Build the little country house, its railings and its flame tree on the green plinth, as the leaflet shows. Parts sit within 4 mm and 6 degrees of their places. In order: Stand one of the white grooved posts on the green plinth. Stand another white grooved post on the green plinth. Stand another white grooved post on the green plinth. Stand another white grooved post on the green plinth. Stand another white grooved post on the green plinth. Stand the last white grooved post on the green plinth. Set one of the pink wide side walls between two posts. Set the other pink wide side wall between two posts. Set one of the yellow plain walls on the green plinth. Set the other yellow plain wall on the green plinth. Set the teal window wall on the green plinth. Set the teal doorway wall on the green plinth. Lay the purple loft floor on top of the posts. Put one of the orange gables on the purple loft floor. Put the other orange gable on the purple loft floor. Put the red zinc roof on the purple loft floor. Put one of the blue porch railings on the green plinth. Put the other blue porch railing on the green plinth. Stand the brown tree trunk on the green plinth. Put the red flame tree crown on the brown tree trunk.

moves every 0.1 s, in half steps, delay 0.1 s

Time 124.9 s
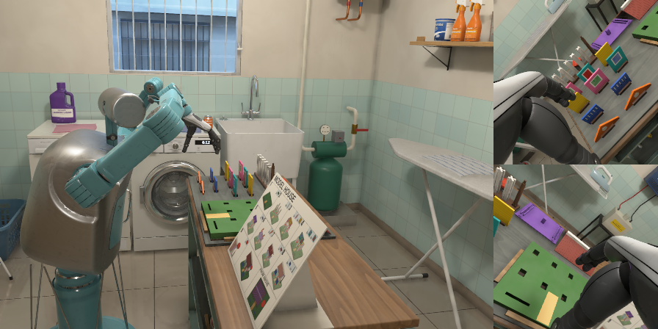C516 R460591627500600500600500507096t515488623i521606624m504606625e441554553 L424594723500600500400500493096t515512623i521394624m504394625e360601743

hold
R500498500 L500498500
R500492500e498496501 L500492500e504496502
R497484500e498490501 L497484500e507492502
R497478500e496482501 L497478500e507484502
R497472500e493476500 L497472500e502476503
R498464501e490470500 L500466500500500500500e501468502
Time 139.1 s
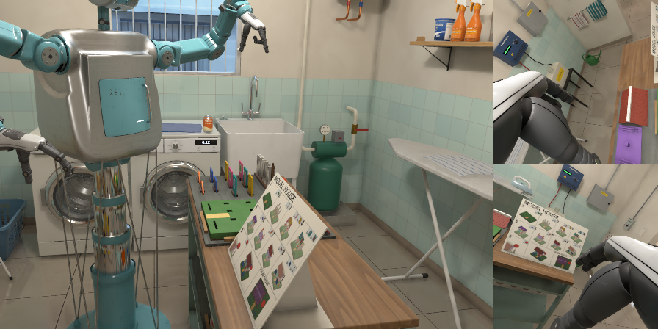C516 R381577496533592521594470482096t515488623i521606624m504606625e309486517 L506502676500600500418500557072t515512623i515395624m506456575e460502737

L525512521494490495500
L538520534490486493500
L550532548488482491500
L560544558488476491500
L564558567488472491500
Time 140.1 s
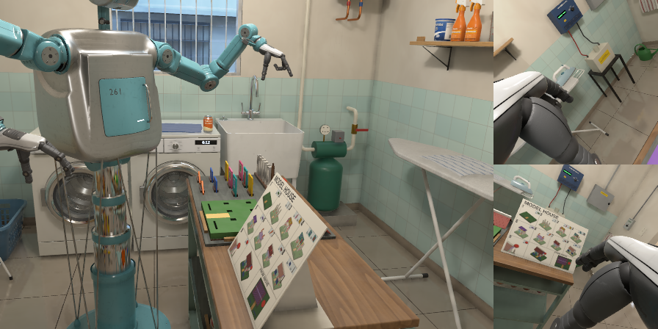C516 R381577496533592521594470482096t515488623i521606624m504606625e309486517 L534535706516598485402518513072t515512623i515395624m506456575e453542734

L525648554502466506500e472604446
L513650538506470508500e469596438
L501650522507474510500e467586432
L490642507508478511500e468576429
L484630495510484513500e470566430
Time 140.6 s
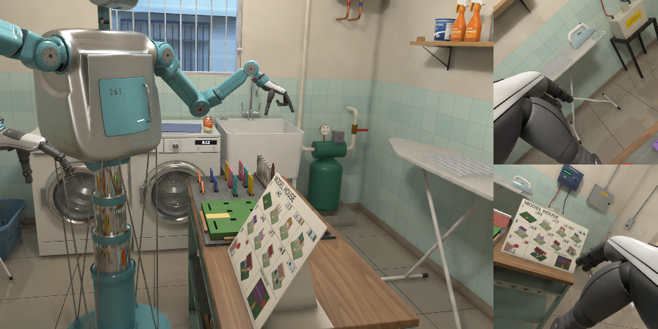C516 R382577496533592521594470482096t515488623i521606624m504606625e309486517 L537571715512599491401511489072t515512623i515395624m506456575e447562721

L480612487510488513500e474552435
L479594481508492511500e477540442
L480574480507494510500e482530451
L484556482506496508500e487522462
L490534487504498505500e492512476
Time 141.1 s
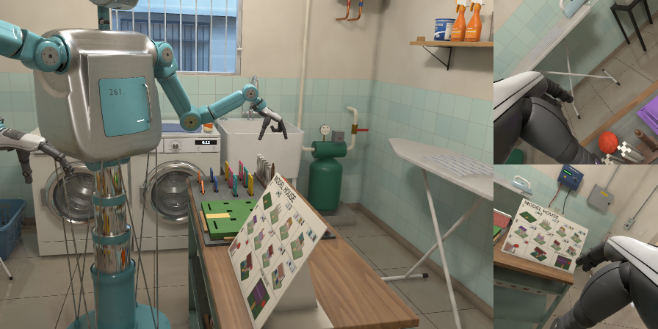C516 R381577496533592521594470482096t515488623i521606624m504606625e309486517 L531598711501600499402501480072t515512623i515395624m506456575e440577703

L495516494e496506488
L499506498501500502500
hold
hold
hold
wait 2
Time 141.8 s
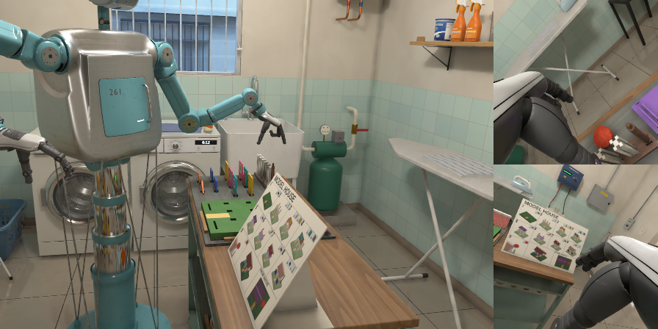C516 R381577496533592521594470482096t515488623i521606624m504606625e309486517 L530600710500600500402500480072t515512623i515395624m506456575e439577701

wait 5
L500506500t500495502i500511502
L500512500t500489502i500517502
L499516498t500489501i500516501
L500518500t500488500i500511500
L500522500t500490500i500511500
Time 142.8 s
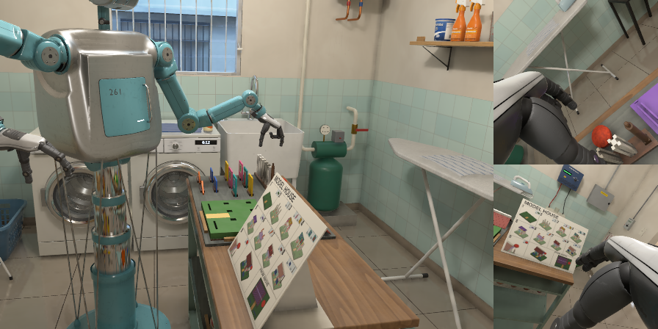C516 R381577496533592521594470482096t515488623i521606624m504606625e309486517 L530603710500600500402500480053t515501625i515411626m506456575e439578701

L498528501t500489500i500512500
L500532500t500489500i500505500
L499534498t500490500i500505500
L499534498t500501500i500501500
L500532500t500496500i501510499m500500499
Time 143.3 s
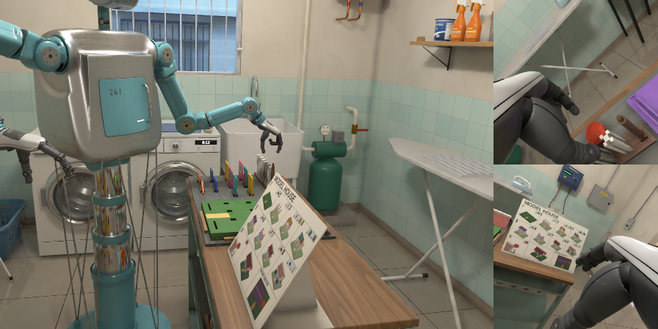C516 R381577496533592521594470482096t515488623i521606624m504606625e309486517 L530611710500600500402500480031t515486625i515423626m506456575e437579700

L500532500t500500499i500501500m500500499
L500532500t500496500m499500500
L500530500t500498500i500499500m500500501
L500528500t500496500i500499500
L500522500
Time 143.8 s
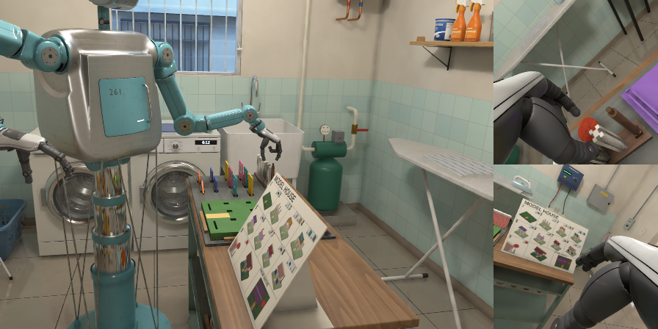C516 R381577496533592521594470482096t515488623i521606624m504606625e309486517 L530620710500600500402500480028t515484625i516426625m506456575e435580699

L500516500
L500514500
L500514500
hold
L500502500
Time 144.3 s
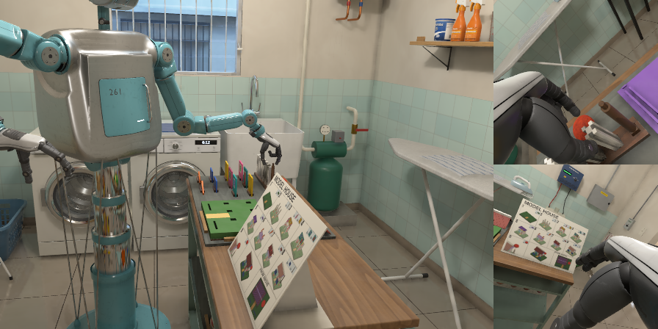C516 R381577496533592521594470482096t515488623i521606624m504606625e309486517 L530624710500600500402500480026t516482624i516425625m506456575e435580698

hold
hold
L500512500499498498500t500495500i500505500
L500522500
L500528500i500505500
L500528500t499496500i499505500
